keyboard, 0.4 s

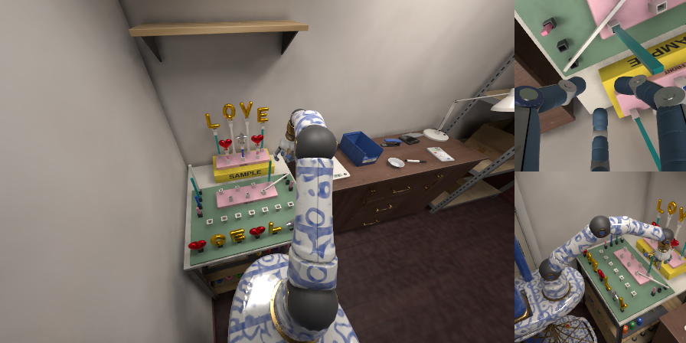R 131 581 679, -15 97 17, -77 -23 60, 36, tips 0 -26 147, 22 13 147, -23 13 146. Base. Head -14 45. Camera 814, 0 71 71, 100 0 0

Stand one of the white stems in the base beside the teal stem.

> d1 f20 w3 i2 q16
